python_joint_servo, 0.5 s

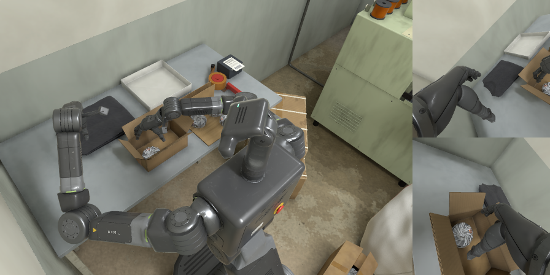R joints 67 24 -75 86 56 -58 20, 542 -11 953, 0 0 -100, 75 66 0, 96, tips 15 -12 123, 24 106 124, 7 106 125, -10 40 66, -22 39 60. L joints 67 38 -29 95 57 -87 13, 573 232 1207, 18 -9 -98, -92 34 -20, 96, tips 15 12 123, 21 -106 124, 4 -106 125, -13 -107 122, -28 -104 102. Torso joints 375. Base. Camera -232 426 2049, 44 -45 -78, -68 -74 5
right.servo_j([1.164, 0.421, -1.306, 1.493, 0.986, -1.005, 0.342])
right.gripper.move(0.096)
right.move_thumb(0.015, -0.012, 0.123)
right.move_index(0.024, 0.106, 0.124)
right.move_middle(0.007, 0.106, 0.125)
right.move_ring(-0.010, 0.040, 0.066)
right.move_little(-0.022, 0.039, 0.060)
left.servo_j([1.171, 0.668, -0.513, 1.656, 0.996, -1.527, 0.234])
left.gripper.move(0.096)
left.move_thumb(0.015, 0.012, 0.123)
left.move_index(0.021, -0.106, 0.124)
left.move_middle(0.004, -0.106, 0.125)
left.move_ring(-0.013, -0.107, 0.122)
left.move_little(-0.028, -0.104, 0.102)
torso.move(0.375)
base.move(0.000, 0.000, 0.000)

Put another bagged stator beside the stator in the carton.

right.servo_j([1.166, 0.719, -1.217, 1.701, 1.148, -1.048, 0.216])
right.move_thumb(0.015, -0.013, 0.123)
right.move_ring(-0.010, 0.040, 0.065)
right.move_little(-0.021, 0.039, 0.059)
left.servo_j([1.169, 0.668, -0.513, 1.657, 0.995, -1.526, 0.233])
